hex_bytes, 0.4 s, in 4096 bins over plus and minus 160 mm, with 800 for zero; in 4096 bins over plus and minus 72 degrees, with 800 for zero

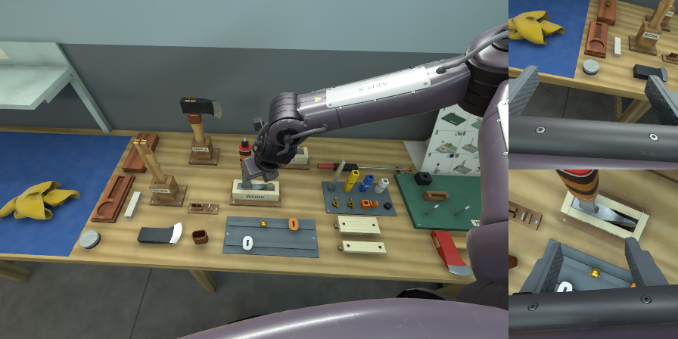R 13 535 405, -16 92 37, 91 0 41, 63. L -573 456 9, 4 42 91, 99 -10 1, 110. Base. Head -13 52. Camera 760, 0 79 61, 100 0 0

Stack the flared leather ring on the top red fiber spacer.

5E18FD93F8BE80365C6C7800800800800800800000800800800800800
